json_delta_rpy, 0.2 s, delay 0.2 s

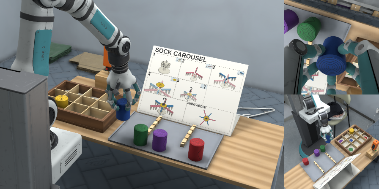R 472 -118 494, 18 -5 -98, 65 75 8, 49, tips 0 -33 146, 31 -11 146, 19 26 146, -19 26 146, -31 -10 146. Camera -841 -644 1257, 84 29 -46, 35 -93 6

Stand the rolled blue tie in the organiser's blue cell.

{"arm": {"position": {"x": 15.4, "y": 27.4, "z": 5.6}, "rotation": {"roll": -1.1, "pitch": -5.0, "yaw": 3.3}, "grip": 0.22}}
